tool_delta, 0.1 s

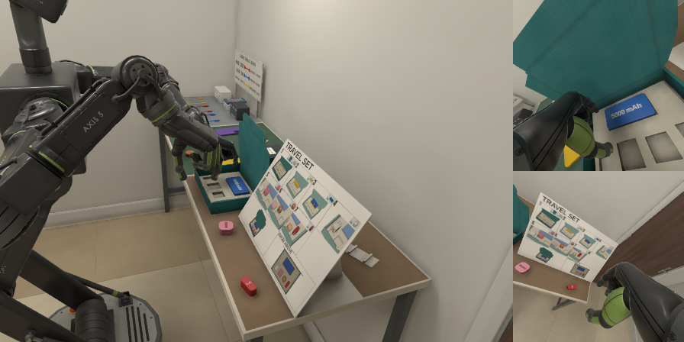R -98 349 636, -1 100 -1, 99 1 12, 30, tips 15 16 124, 15 78 125, 6 44 75, -10 40 66, -21 39 60. L -82 601 1163, 6 100 3, -85 6 -53, 43, tips 15 -7 124, 15 -86 126, 6 -44 74, -10 -40 66, -21 -39 59. Base. Camera 680, 3 47 88, 100 -6 0

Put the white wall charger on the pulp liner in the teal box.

R500500500500500500499t500500500i500500500m500500500r500500500l500500500 L439500500499498471499t500500500i500500500m500500500r500500500l500500500 B500500500
